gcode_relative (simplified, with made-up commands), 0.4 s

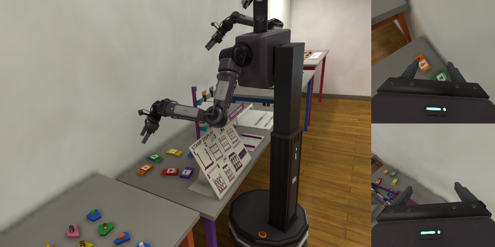R 628 -222 582, 51 54 -66, 75 -66 4, 110. L 473 559 199, 40 44 -81, 85 -51 14, 74. Base. Camera -669 1218 800, 69 -60 -39, -69 -72 -11

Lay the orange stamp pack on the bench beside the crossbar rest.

T2 G91 G1 X2.9 Y4.4 Z-52.3 A-7.0 B6.4 C12.6 S74.1
